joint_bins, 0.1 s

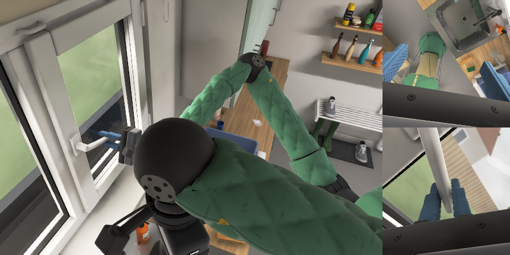R joints -14 126 16 115 -154 74 -141, 773 -603 1654, 73 -69 2, -28 -27 92, 17. L joints 146 2 -120 56 149 -105 46, 732 -96 1840, 0 0 -100, 0 -100 0, 110. Torso joints 902. Camera 806 84 2261, -34 -68 -65, -91 41 5

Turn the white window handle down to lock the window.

122 127 133 128 125 131 142 1 128 128 128 128 128 128 128 255 128
